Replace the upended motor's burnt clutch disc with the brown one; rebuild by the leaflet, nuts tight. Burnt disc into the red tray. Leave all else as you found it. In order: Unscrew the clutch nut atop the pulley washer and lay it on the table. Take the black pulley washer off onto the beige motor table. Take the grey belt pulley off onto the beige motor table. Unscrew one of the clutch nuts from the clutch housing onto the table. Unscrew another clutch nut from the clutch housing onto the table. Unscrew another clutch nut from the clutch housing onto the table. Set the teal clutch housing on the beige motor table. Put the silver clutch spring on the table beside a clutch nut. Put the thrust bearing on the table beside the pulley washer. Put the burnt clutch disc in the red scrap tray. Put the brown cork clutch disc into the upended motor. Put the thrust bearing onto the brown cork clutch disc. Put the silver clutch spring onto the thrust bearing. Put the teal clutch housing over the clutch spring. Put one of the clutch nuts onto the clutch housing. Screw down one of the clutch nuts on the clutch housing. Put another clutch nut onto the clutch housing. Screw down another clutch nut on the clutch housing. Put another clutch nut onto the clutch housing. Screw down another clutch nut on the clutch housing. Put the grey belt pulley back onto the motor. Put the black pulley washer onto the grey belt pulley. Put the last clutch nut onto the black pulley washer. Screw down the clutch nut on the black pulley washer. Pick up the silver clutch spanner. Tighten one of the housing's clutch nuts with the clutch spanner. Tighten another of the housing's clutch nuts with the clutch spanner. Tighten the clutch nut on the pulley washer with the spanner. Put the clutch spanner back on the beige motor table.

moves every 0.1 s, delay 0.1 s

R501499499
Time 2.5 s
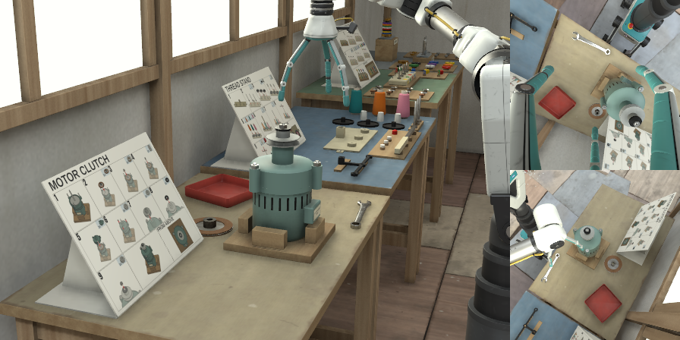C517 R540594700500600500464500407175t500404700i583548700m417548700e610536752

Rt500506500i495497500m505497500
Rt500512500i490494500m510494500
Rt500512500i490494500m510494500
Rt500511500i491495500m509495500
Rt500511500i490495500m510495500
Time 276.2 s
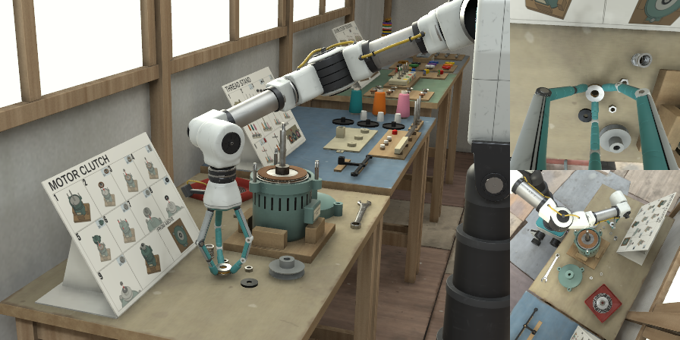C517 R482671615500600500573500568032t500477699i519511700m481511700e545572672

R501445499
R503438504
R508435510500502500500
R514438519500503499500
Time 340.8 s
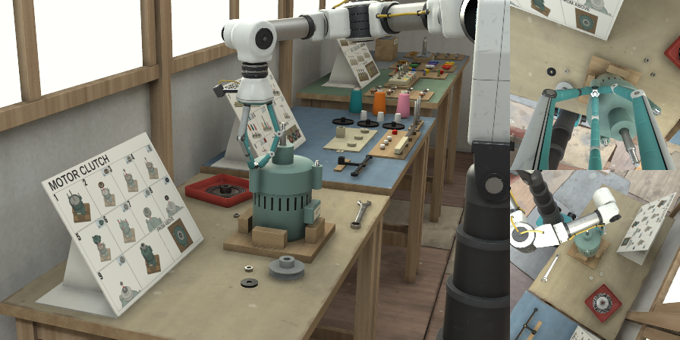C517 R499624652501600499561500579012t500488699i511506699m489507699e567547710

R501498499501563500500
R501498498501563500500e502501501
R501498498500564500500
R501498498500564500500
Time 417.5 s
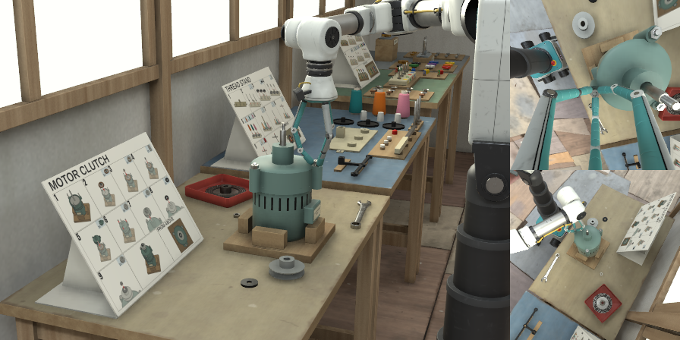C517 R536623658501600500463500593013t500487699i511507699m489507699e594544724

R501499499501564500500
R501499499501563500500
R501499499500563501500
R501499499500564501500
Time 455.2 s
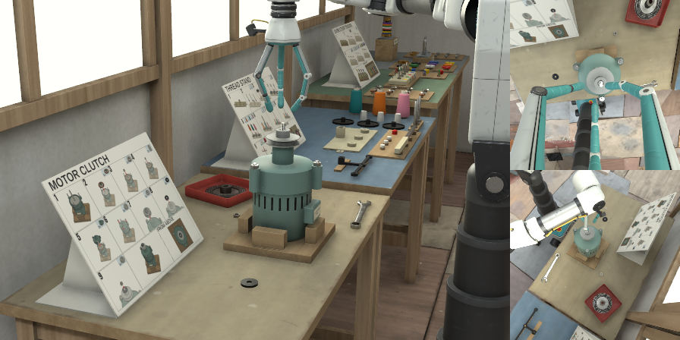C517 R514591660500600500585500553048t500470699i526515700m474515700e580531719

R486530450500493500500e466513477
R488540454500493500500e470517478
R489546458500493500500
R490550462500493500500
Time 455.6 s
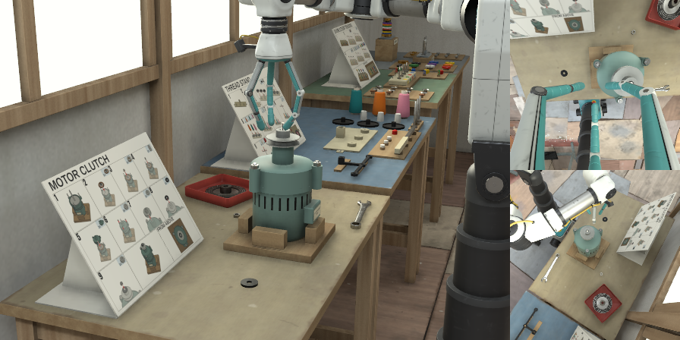C517 R509600644501600500580500560048t500470699i526515700m474515700e567534710

R490550463500493501500
R491551463499493501500
R491551463499493501500
R491553466500493501500
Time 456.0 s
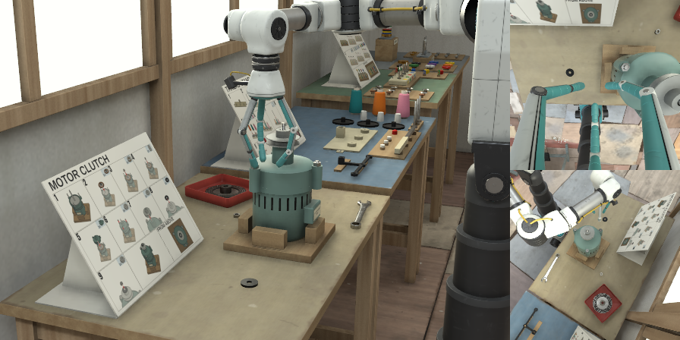C517 R505619631501600500575499566048t500470699i526515700m474515700e557543701

R491554468500493501500
R492556471500493501500
R493557472500493501500
R494557473500493501500
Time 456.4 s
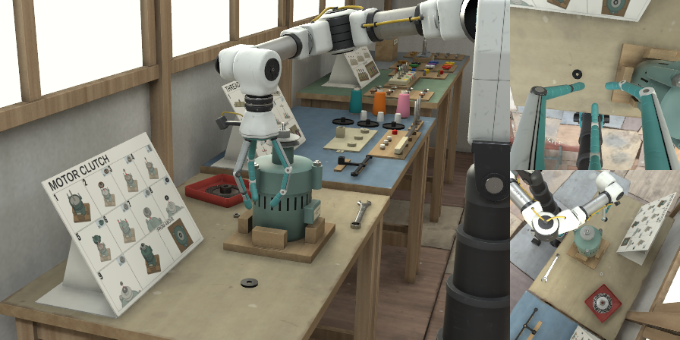C517 R501638619501600500569499573048t500470699i526515700m474515700e550553692

R494557474500494501500
R494555475500494501500
R494551477500494501500
R495541481500495501500
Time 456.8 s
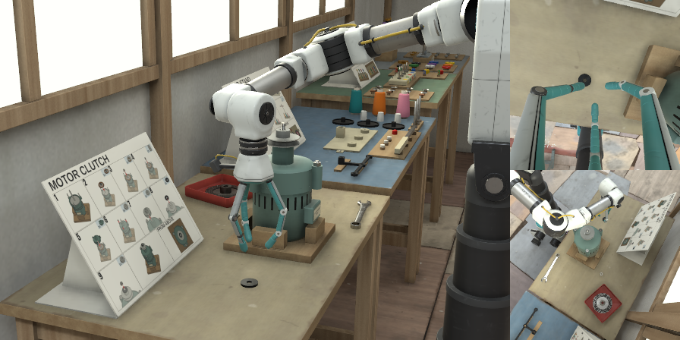C517 R499659610501600500563499578048t500470699i526515700m474515700e547564681

R497530486500496501500
R498516492
hold
R500501498
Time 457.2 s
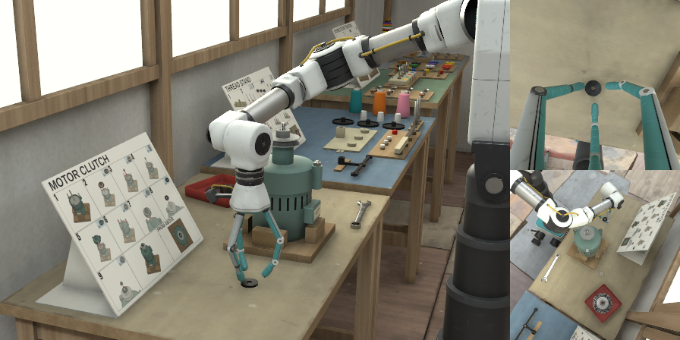C517 R497671605501600500558499581048t500470699i526515700m474515700e545571674

R501500499
hold
R501500499
R501503499
R500506498
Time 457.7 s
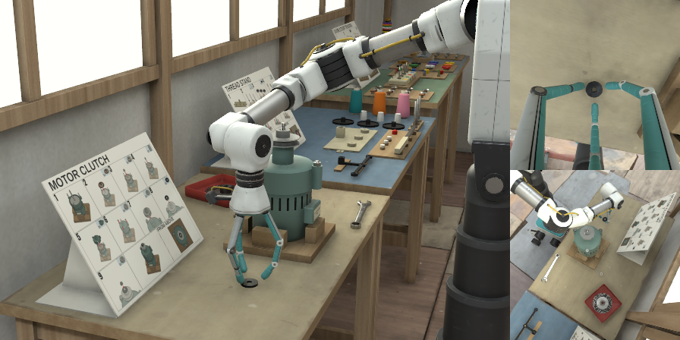C517 R497672605500600500558500581048t500470699i526515700m474515700e545571674

R500509498
R500509498
hold
hold
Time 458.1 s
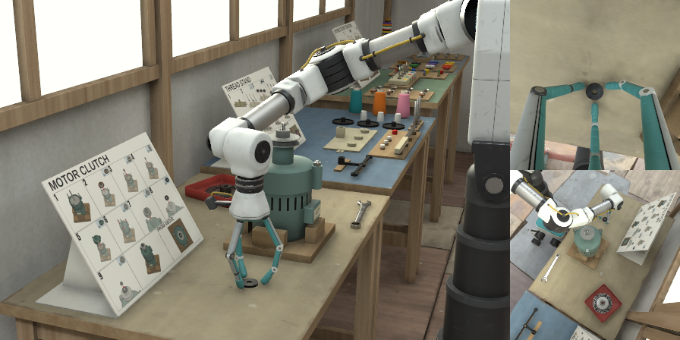C517 R497674604500600500558500581048t500470699i526515700m474515700e546572673

hold
Rt500505500i495497500m505497500
hold
Rt500505500
Rt500505500i495497500m505497500
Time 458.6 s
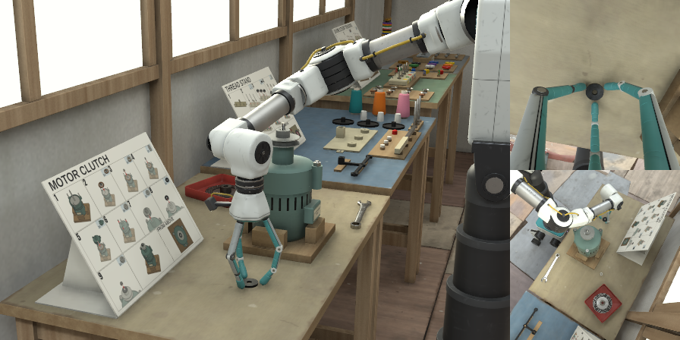C517 R497675604500600500558500581040t500474699i523513700m477513700e546573672

Ri495497500m505497500
Rt500505500i495497500m505497500
Rt500504499i495497498m506497498
Rt500507498i490494497m510495497
hold
Ri491495497
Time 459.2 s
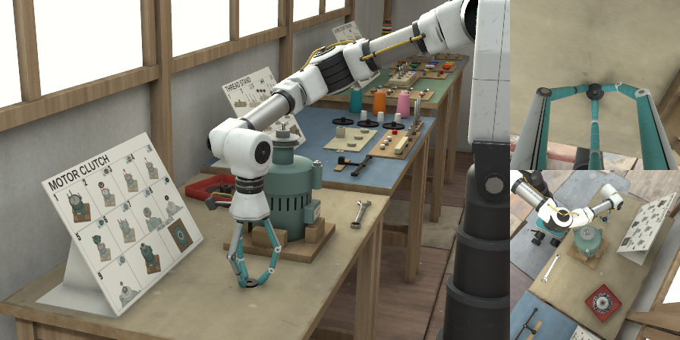C517 R497675604500600500558500581031t500479699i519511700m481511700e546572672

R501501499t500504499i492495497
Rt500504499i491495497m509495497
Rt500506499i490494497m510494497
Rt500507498i488493496m511493496
R501498499t500508498i487493496m513492496
R501492499t500509497i486492495m514492495
R501482499t500510497i484491494m516491494
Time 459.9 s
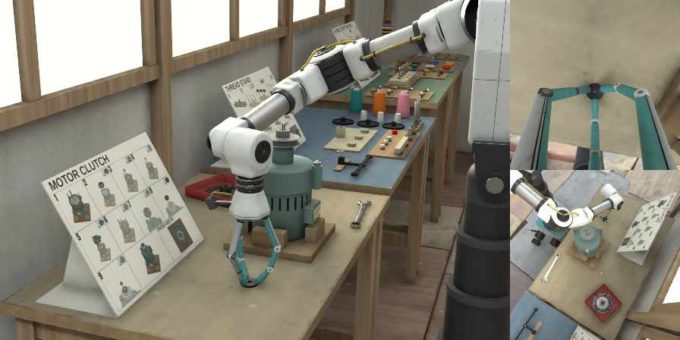C517 R497674604500600500558500581024t500483698i516509699m484510699e546572673

R500472499t500511497i483490494m517490494
R501461499t500512496i482489493m518489493
R500450499t500514495i480489492m520489492
R501442502500501499500t500515495i479488491m521488491
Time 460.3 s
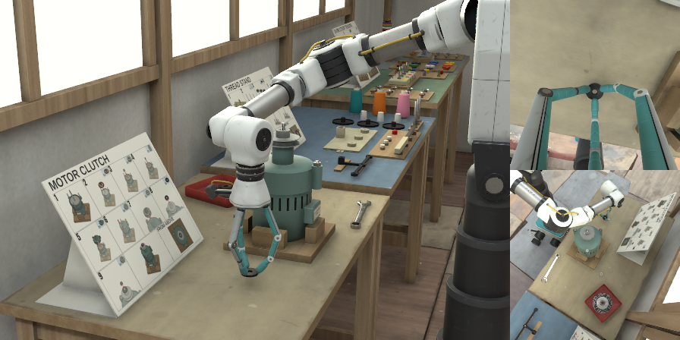C517 R497666604500600500558500581024t500482698i516509699m484509699e545568675

R503440508500502499500t500516495i477487491m523487491
R507442518500504499500t500517494i476486490m524486490
R510447528500506500500
R512451537500508500500
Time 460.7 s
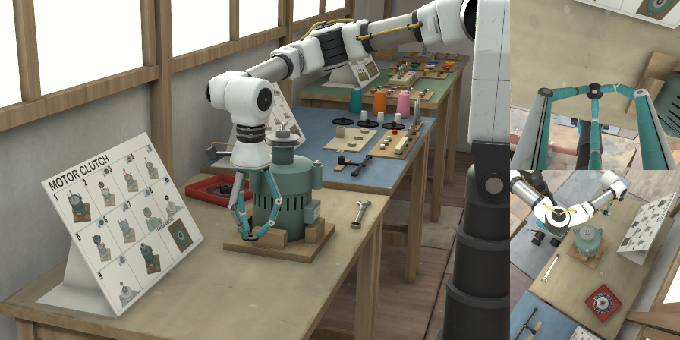C517 R497648606500600500560500580024t500483698i516509699m484509699e545558681

R513452541500508499500e521472539
R513452541500508499500
R514452541500509499500
R514453540501509499500
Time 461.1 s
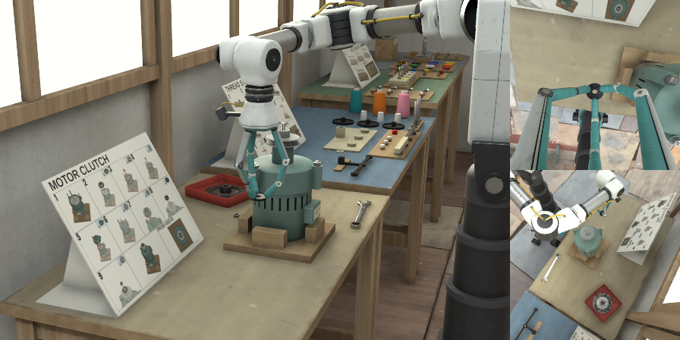C517 R502628621500600499568501574024t500483698i516509699m484509699e552548695

R514453541501509499500
R513453541501508500500
R513453541500508500500
R513453540500509499500
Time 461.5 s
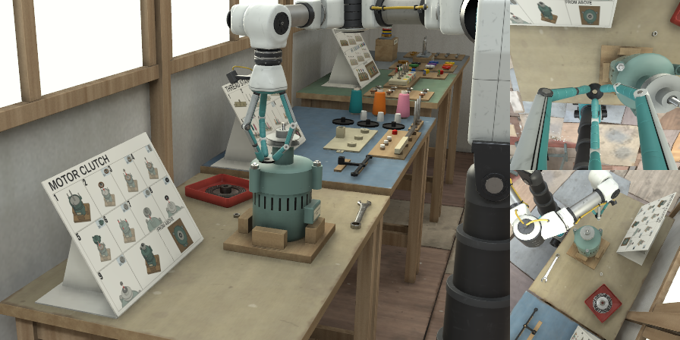C517 R507612636500600500575500566024t500483698i516509699m484509699e562540706

R513455539500509499500
R513461540501508499500
R514472541501507500500
R514484540501506500500
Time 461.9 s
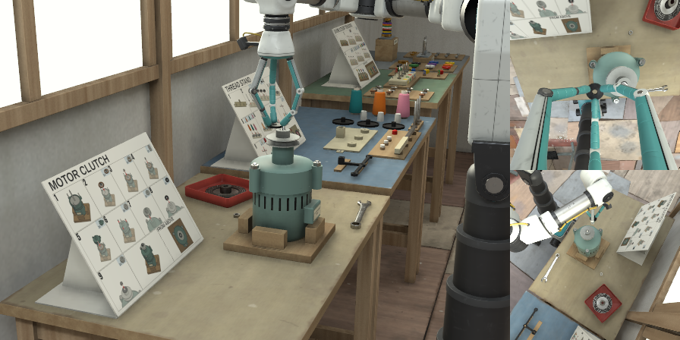C517 R511598649500600499581501558024t500483698i516509699m484509699e573533715

R512496535500505499500
R509506526500504499500
R505515514e514505507
R502516505501501500500e508503504
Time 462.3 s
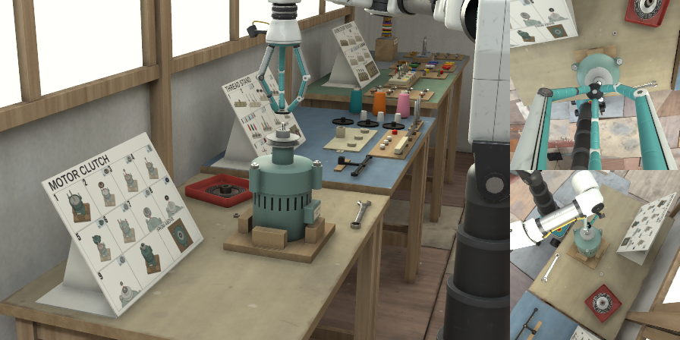C517 R516593664500600499586500552024t500483698i516509699m484509699e583532720

hold
hold
hold
hold
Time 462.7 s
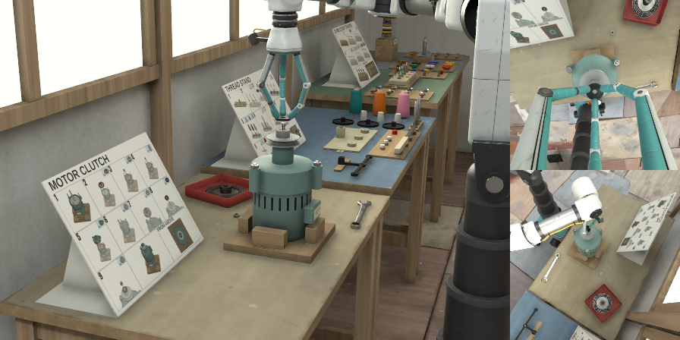C517 R516597666500600500586500551024t500483698i516509699m484509699e585533721

R501503498
R500507498
R500510498
R500511499
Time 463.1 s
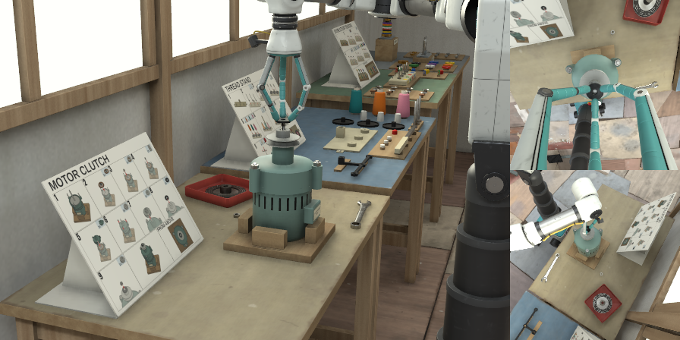C517 R516599666500600500586500551024t500483698i516509699m484509699e585533721

R501511499
R501511498
R501507498
hold
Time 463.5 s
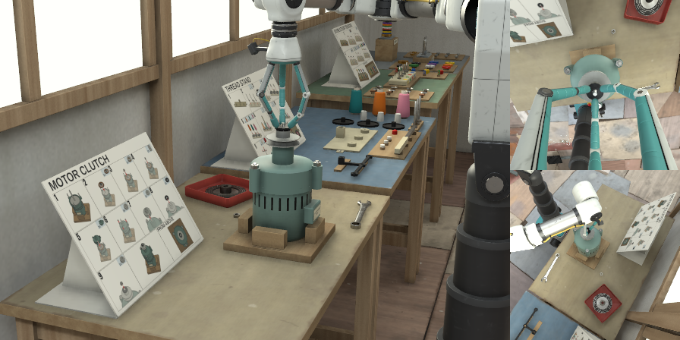C517 R516603666500600500586500551024t500483698i516509699m484510699e585535721

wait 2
Rt500509497i484491494m516491494
Rt500494500i501500499m499500499
Rt500484501i513507500m488507500
Rt500482502i515509501m485509501
hold
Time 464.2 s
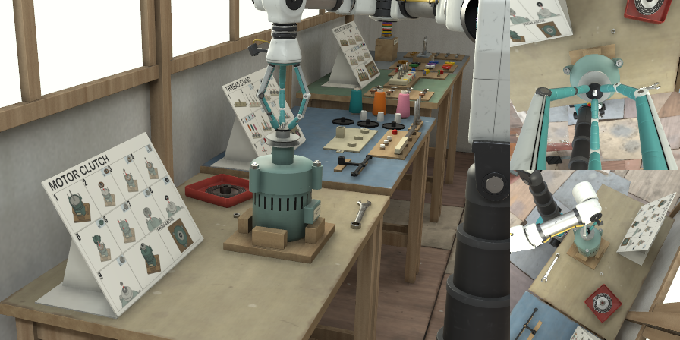C517 R516604666500600500586500551025t500481698i516509698m483509698e585536721

Rt500497501i504503501m496503501
hold
Rt500501500
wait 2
R501490499t500506500i495497500m505497500
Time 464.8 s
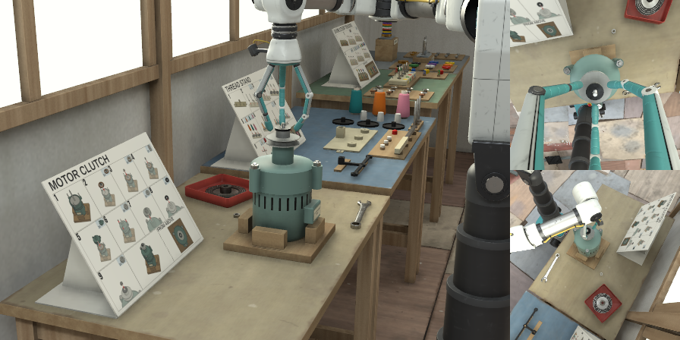C517 R516604666500600500586500551057t500466700i530517700m470518700e585536721

R501480499t500512500i490494500m510494500
R499469500t500513500i489494500m511493500
R497466503500501500500t500503499i496498499m504497499
R491473512500503500500t500510497i488493496m512493496
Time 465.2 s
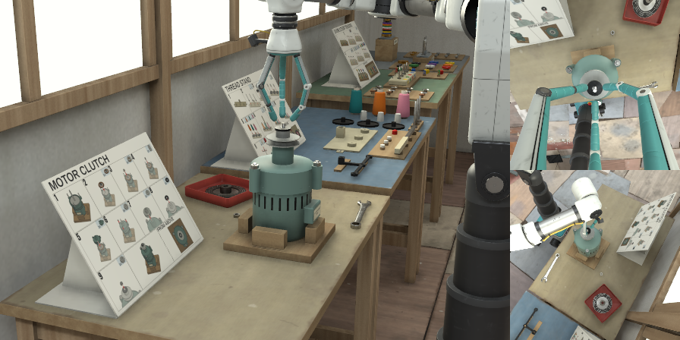C517 R516597666500600500586500551033t500478700i520512700m480512700e585534721

R484486522500505500500t500502499i498498499m502499499
R476502533500507500500t500509498i490494497m510494497
R470514540500509500500t500498502i503502502m497502502
R470529541500510500500t500503499i495497499m505497499
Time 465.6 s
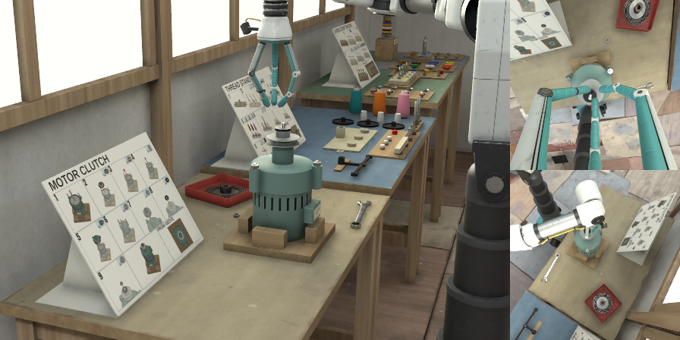C517 R509593675500600499589500545016t500485698i512507697m488507697e584531721

R473540538501510500500t500496502i505503503m495503503
R476547534501510501500i503502501m497502501
R477549532501510501500
R478550531501510501500e492518495
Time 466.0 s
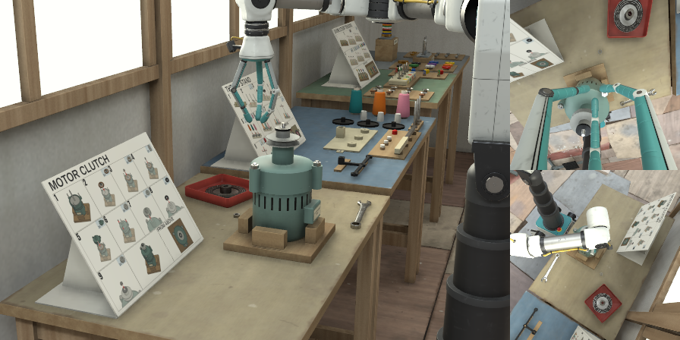C517 R500607689501600499594500534024t500481700i516509699m484509699e583536720

R478551530501511501500e489517493
R479552528501511501500
R481554526501510501500
R485557521501510501500
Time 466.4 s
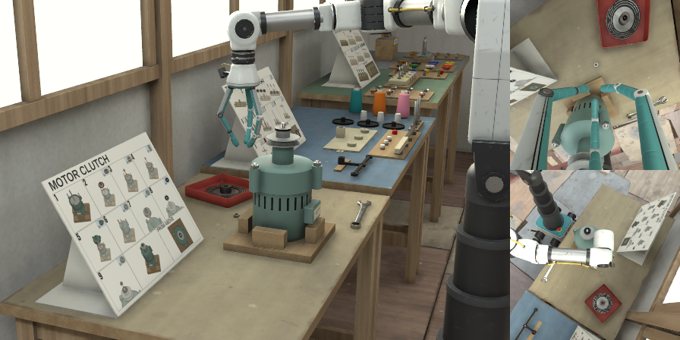C517 R492626700501600499598499521025t500481700i516510699m484510699e579543718

R490560515501511501500
R494562508501511501500
R497561505501511501500
R499554501500508501500
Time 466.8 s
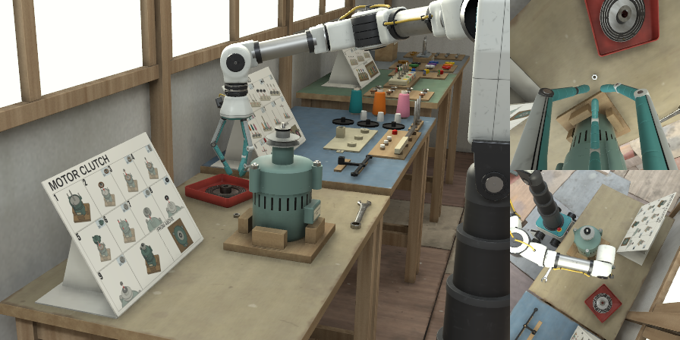C517 R488645705501600499600499510025t500481700i516510699m484510699e574552713

R500545500
R501535499500502501500
R501529499
R501524499
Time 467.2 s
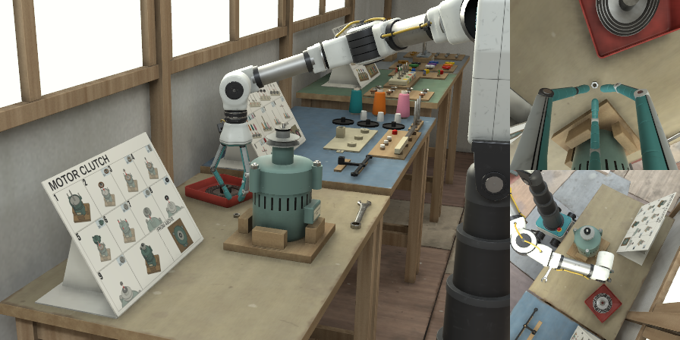C517 R488664706501600499600499502025t500481700i516510699m484510699e572561709

R501521499501500501500
R500513498
R501506498
hold
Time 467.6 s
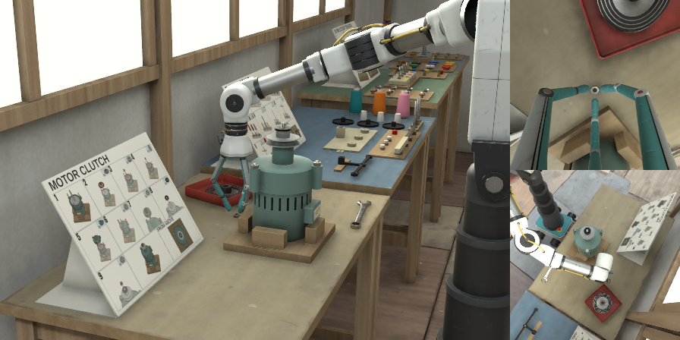C517 R487671706500600500600500502025t500481700i516510699m484510699e571565707

hold
hold
hold
R501500499500498500500
R501501499500497500500
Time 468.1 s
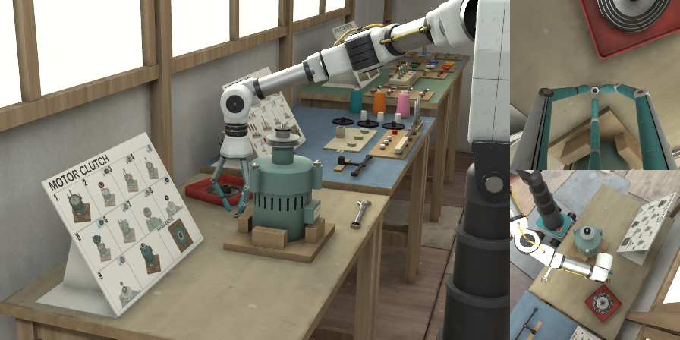C517 R488671706500600500600500502025t500481700i516510699m484510699e571565707

R501504499500496500500
R501505498500496500500
R501508499500497500500
R501509499500498500500
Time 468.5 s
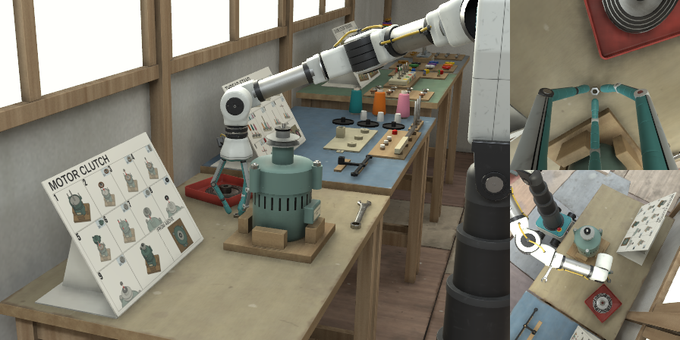C517 R488673706500600499600500507025t500481700i516510699m484510699e571566707

hold
hold
R501500498
hold
hold
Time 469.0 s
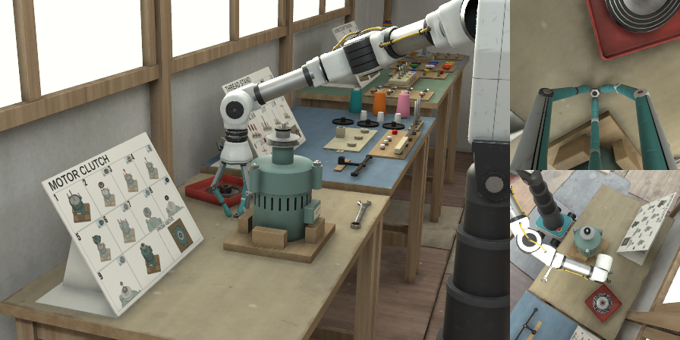C517 R488675706500600499600500508025t500481700i516510699m484510699e570567706

Rt500505500i496498500m504498500
hold
Rt500505500
Rt500505500i497498500m504498500
Rt500505500i497498500m503498500
Rt500501500i496498500m504498500
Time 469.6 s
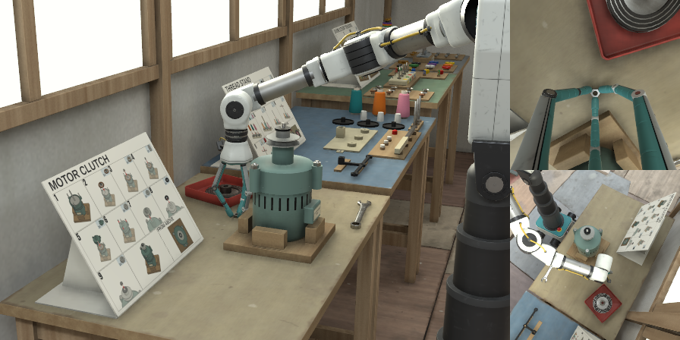C517 R487675706500600499600500508015t500487700i512507700m488507700e570567706

Rt500504498i496497498m504497498
Rt500508497i491495496m509494496
Rt500512495i486492494m514492494
Rt500511496i487493495
R501496499
R501489499
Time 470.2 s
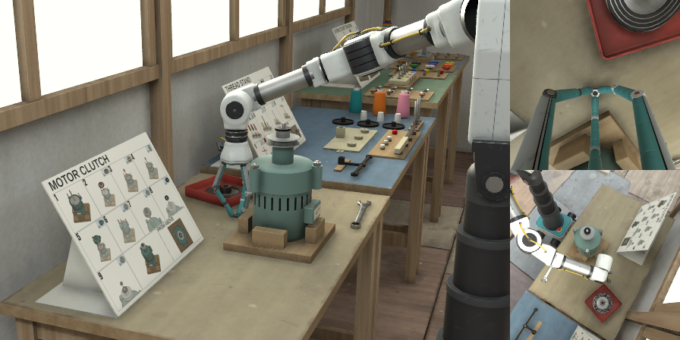C517 R488675706500600499600500508012t500488699i511507699m489507699e570567706

R500478499i487492495
R501468499
R501458500
R501448499
